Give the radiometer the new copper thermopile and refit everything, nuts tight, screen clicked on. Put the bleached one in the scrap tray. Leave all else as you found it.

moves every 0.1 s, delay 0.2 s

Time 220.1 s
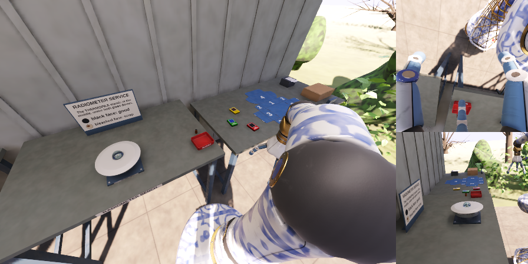C544 R572619329500600501402501480142t500418647i571541647m429541647e530531264 E488544

hold
B503500503
B510500509
B519499518
B528499527
B535500534
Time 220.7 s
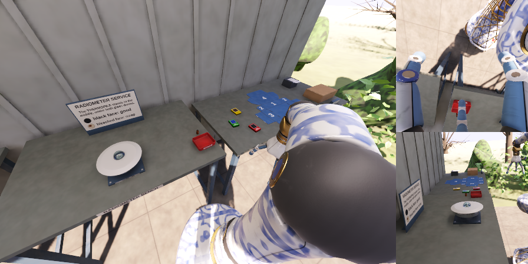C544 R572619329500600501402501480142t500418647i571541647m429541647e530531263 E488544

B541500539
B544500541
B545499542
B543500542
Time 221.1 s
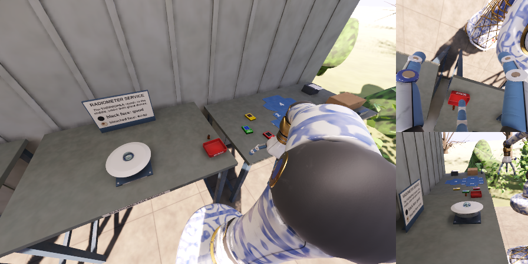C544 R572619329500600501402501480142t500418647i571541647m429541647e530531262 E488544

B539500538
B534500532
B526499524
B517499516
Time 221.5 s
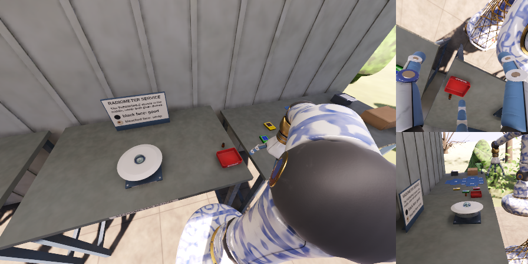C544 R572619329501600501402501480142t500418647i571541647m429541647e530531262 E488544

B507500507
hold
hold
hold
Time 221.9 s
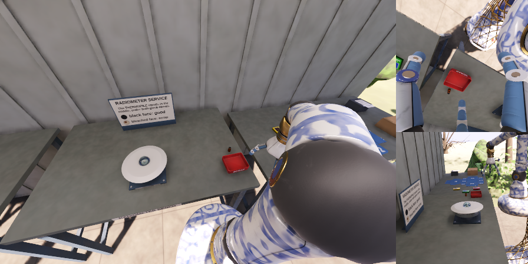C544 R572619329501600501402501480142t500418647i571541647m429541647e530531264 E488544

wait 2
E501500
E517502
E545506
E577511
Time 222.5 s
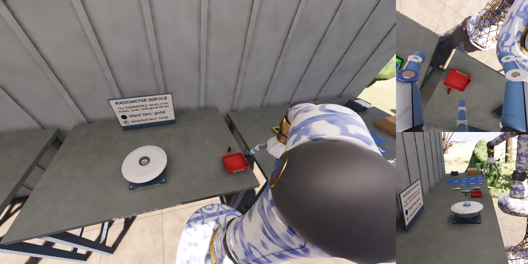C544 R572619329500600501402501480142t500418647i571541647m429541647e530531264 E488544

E596514
E593514
E569510
hold
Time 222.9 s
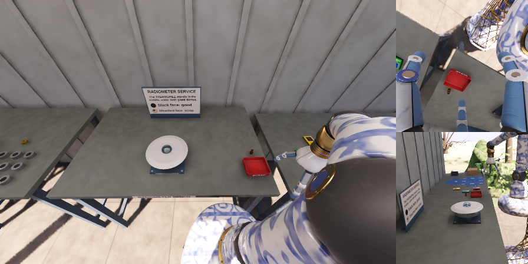C546 R595619308501600501400501506142t500418647i571541647m429541647e537530256 E503546

hold
hold
hold
hold
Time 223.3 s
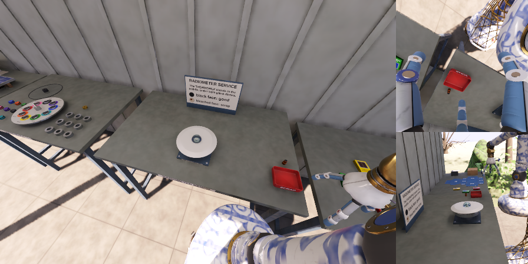C548 R610618284501600500404501529142t500418647i571541647m429541647e542530246 E516548

hold
R499500502
R492500511500498500500t500506500i495497500m505497500
R484500522500495500500t500512500i490494500m510494500
R474500536500493500500i490494500m510494500
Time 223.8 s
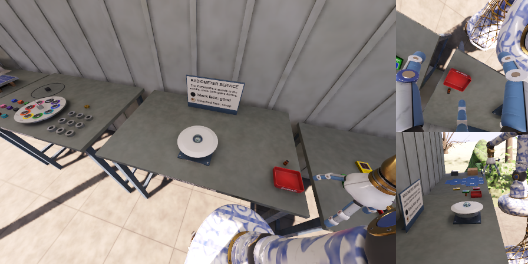C548 R610618284501600500404501529142t500418647i571541647m429541647e542530246 E517548

R466500546500491500500t500509499i491495499m509495499
R462500551500490500500t500506500i491495500m509495500
R462500552500490501500t500506500i490495500m510495500
R462501552500490501500t500506500i490494500m510494500
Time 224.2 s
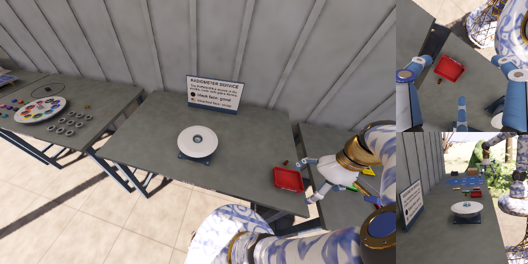C548 R598618300501600500402501518120t500432647i558534647m442534647e542530247 E517548

R462501552501490501500t500507500i490494500m510494500
R460500551502489501500t500507500i490494500m510494500
R459500549502489500500t500508500i490494500m510494500
R453501543503488500500t500508500i490494500m510494500
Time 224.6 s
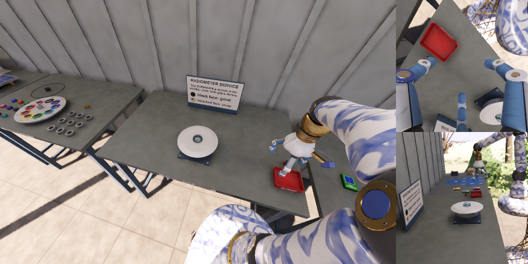C548 R581618323501600499400501503097t500439647i547527647m453527647e546530253 E517548

R448501537504487500500t500509500i490494500m510494500
R443500526506487499500t500509500i489494500m511494500
R440501517507487498500t500509500i489494500m511494500
R437500506508487497500t500512500i494497500m506497500
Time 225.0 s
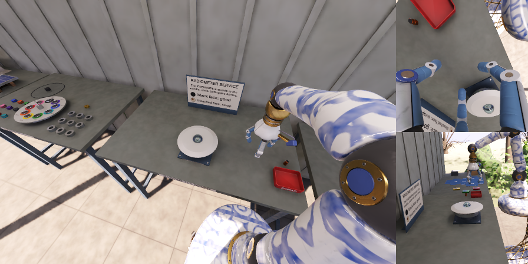C548 R560619340502600503401502485073t500449647i536520647m464520647e548531261 E517548

R436500499508487497500t500512500i495497500m505497500
R437500494508487496500t500512500i497498500m503498500
R438501492509487495500t500503499i494496498m506496498
R437503490512485494500t500516495i478487490m522487490
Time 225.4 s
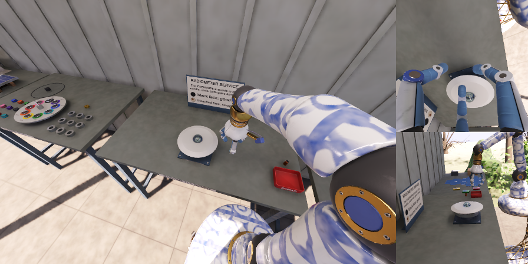C548 R533619343506599515406510467051t500463647i527516647m473516647e543530259 E517548

R440505488515484492500t500504500i499500500m501500500
R452509487520483487500t500510498i491495497m509495497
R465514486525482482500t500497503i511507505m489507505
R474516485527482479500
